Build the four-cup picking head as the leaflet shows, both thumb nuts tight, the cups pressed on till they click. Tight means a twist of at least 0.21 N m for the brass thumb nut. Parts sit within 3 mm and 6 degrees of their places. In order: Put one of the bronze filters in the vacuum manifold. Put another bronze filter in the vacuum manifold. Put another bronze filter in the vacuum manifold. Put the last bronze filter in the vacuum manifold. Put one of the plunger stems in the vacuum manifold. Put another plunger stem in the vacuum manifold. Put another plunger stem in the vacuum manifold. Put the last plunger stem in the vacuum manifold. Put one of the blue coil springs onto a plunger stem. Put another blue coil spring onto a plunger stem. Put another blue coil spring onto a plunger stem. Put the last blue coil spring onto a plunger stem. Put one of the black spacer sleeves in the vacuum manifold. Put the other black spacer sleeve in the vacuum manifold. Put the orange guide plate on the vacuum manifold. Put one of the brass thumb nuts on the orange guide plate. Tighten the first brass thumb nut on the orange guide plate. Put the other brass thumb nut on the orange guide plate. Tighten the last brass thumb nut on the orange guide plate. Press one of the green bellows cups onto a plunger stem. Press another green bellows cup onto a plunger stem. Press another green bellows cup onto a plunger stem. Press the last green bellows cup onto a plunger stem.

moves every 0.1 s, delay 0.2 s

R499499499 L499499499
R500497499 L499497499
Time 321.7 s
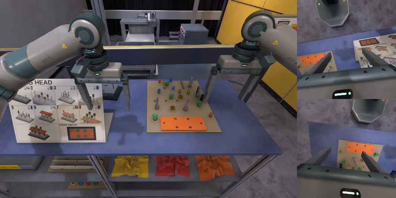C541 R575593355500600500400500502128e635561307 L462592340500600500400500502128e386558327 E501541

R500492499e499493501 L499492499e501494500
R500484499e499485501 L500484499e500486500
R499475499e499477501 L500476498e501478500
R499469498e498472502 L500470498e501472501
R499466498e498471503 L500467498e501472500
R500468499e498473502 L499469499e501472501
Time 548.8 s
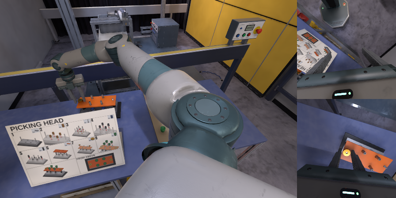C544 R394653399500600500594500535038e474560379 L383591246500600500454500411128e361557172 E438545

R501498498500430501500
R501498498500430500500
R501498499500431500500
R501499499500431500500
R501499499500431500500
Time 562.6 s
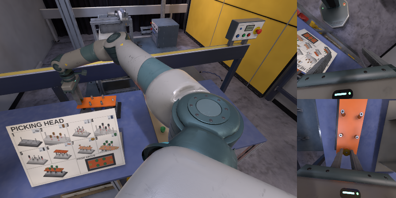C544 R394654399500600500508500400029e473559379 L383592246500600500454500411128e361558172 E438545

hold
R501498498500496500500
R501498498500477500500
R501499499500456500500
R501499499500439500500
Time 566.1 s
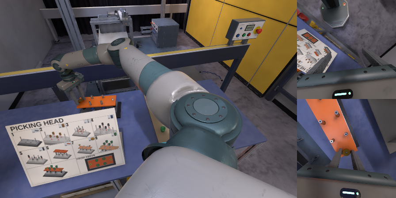C544 R394654399500600500455500411038e475564379 L383591246500600500454500411128e361557172 E438545

R500499498500500500462
hold
hold
hold
R501499499500503500500
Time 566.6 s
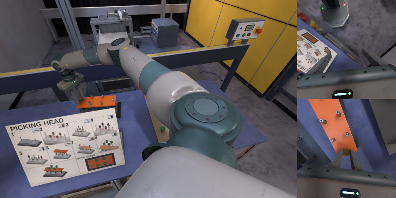C544 R394654399500600500457500410029e475564379 L383591246500600500454500411128e361557172 E438545

R501499499500521500500
R501499499500541500500
R501499499500556500500e494498497
R501499498500562500500
R501499498500563500500
R501499498500564500500
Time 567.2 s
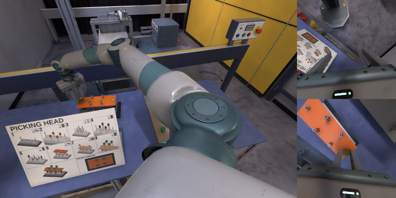C544 R394654399500600500426500432029e475564379 L383591246500600500454500411128e361557172 E438545

R500499498500564500500
R500499498500564500500
R500499498500563500500
R500499498500563500500
R500499498500563500500
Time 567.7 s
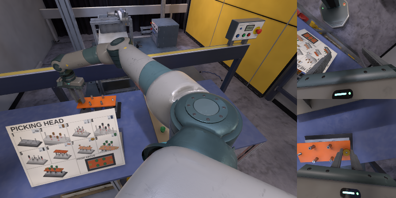C544 R394654399500600500401500510029e475563379 L383592246500600500454500411128e361558172 E438545

R500499498500564500500
R500499498500564500500e493500497
R500499498500562500500
R500499498500554500500
R500499498500545500500
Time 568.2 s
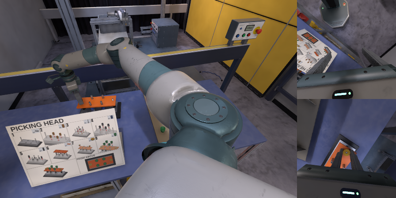C544 R394654399500600500458500591029e474563379 L383591246500600500454500411128e361557172 E438545

R500499499500538500500
R500499499500535500500
R500499499500534500500
R501499498500534500500
R501499498500534501500e495497498
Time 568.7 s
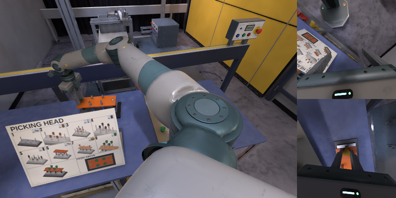C544 R394654399500600500524500597029e474562379 L383591246500600500454500411128e361557172 E438545

R502499498500532501500
R502499498500523500500
hold
R501499498
R500499498500502500500
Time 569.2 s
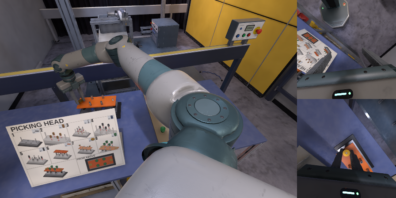C544 R394654399500600500564500576029e474561379 L383592246500600500454500411128e361558172 E438545

hold
hold
R501499498500501500515
hold
hold
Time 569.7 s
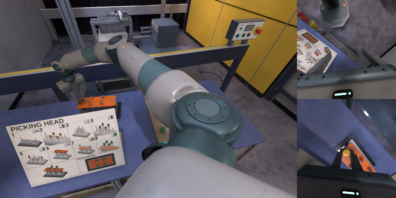C544 R394654399500600500567500574029e473561379 L383592246500600500454500411128e361558172 E438545

hold
R501494500
R501487500
R507476500500498500500
R519466500500493500500
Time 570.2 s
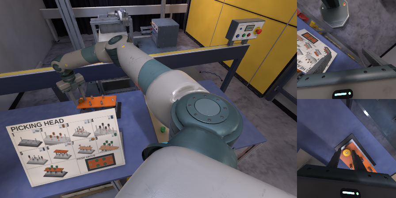C544 R394654399500600500568500573044e474561379 L383592246500600500454500411128e361558172 E438545

R536466502500487500500
R552475504500482500500
R564489506500478500500
R569499506499476500500
R570504506499476500500
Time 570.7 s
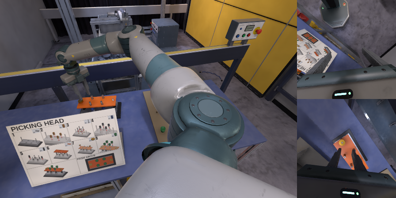C544 R406643400500600501556500583044e486554385 L383592246500600500454500411128e361558172 E438545

R569506506499476500500
R569507505500476499500
R570507505500475499500
R570506505500475499500
R570506505499475499500
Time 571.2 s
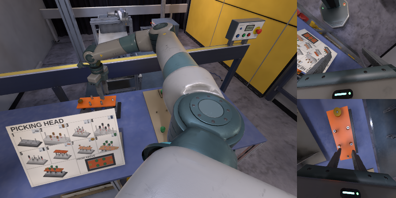C544 R435645403499600500523500597044e515554391 L383592246500600500454500411128e361558172 E438545

R569506506499476499500
R569506506499476499500
R569506506500476500500
R570506505500476500500
R570506505500476500500
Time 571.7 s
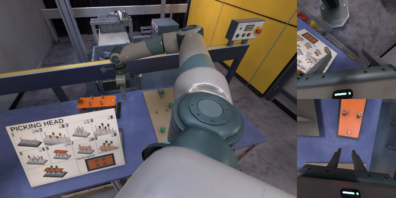C544 R465648406500600500486500599044e542555390 L383592246500600500454500411128e361558171 E438545

R569506505500475499500
R569506506500475499500
R569506506500475499500e550501475
R569506506500476500500e549502473
R569507505500476500500e546505472
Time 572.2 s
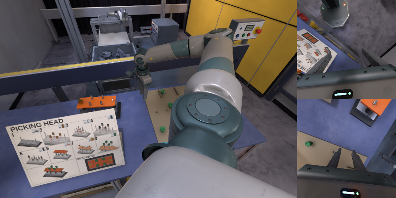C544 R494651409500600500452500588044e567555382 L383592246500600500454500411128e360558171 E438545

R569506505500476500500
R569506505500475500500
R569506506500475499500
R569507506500475499500e533498472
R567511506500477499500e528501474
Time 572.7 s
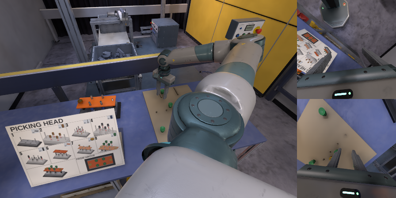C544 R523654412500600500424500565044e588556369 L382591246500600500454500411128e360558172 E438545

R564516505500478500500
R551521504500482500500
R533523502500488500500
R515518500
hold
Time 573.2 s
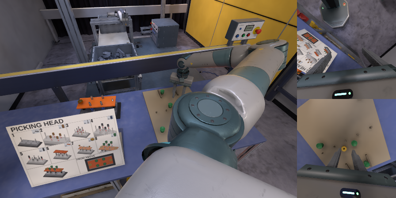C544 R549662415500600500407500537044e600557358 L382592246500600500454500411128e360558172 E438545

R502503499
R501499499
hold
hold
hold
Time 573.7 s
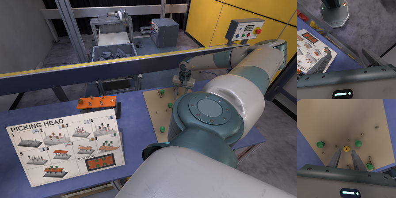C544 R552666415500600500406500535044e600557358 L382592246500600500454500411128e360558172 E438545

hold
R499499499
hold
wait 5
R500505499
R500513499
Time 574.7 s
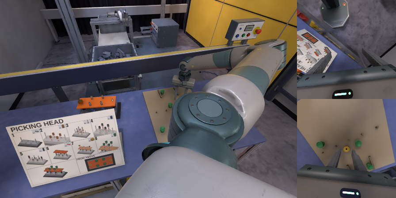C544 R551666415500600500406500535044e600557359 L382592246500600500454500411128e360558172 E438545

R501524499e489506511
R501530500501499500500e488507511
R501527500e489507510
R500519499
hold
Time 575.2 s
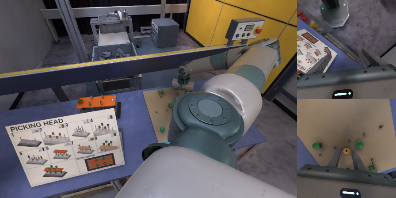C544 R551672415500600499406500535044e597557361 L382592246500600500454500411128e360558172 E438545

R501503498
hold
hold
hold
R500499499500500500460
R500498499500500500460
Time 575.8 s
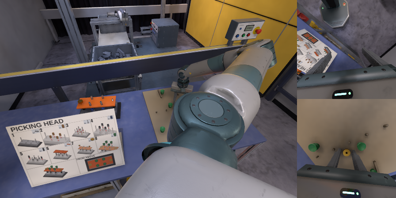C544 R551678415500600500406500534044e595559363 L382592246500600500454500411128e360558172 E438545

R500498499500500500460
R501499499500500500490
R500495499500500500490
R500487499500500500490
R497473498
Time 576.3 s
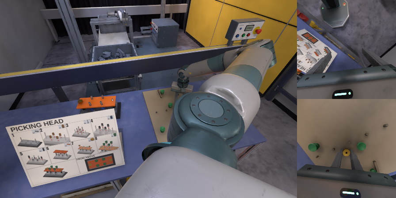C544 R551678415500600500406500534029e595559363 L382592246500600500454500411128e360558172 E438545

R492458497500499500500e512495489
R480452496500496500500e507494494
R466455495500493500500e498497502
R459466495500491500500e489498511
R462478496500492500500e487498513
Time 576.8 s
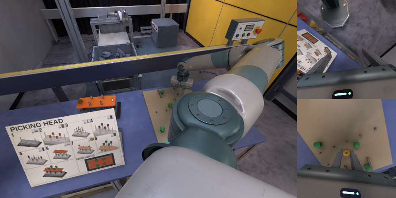C544 R547664415500600500405500532029e599556360 L382591246500600500454500411128e360558172 E438545

R475489496e488500511
R488495497500497500500
R496497498500499500500
R500498498
hold
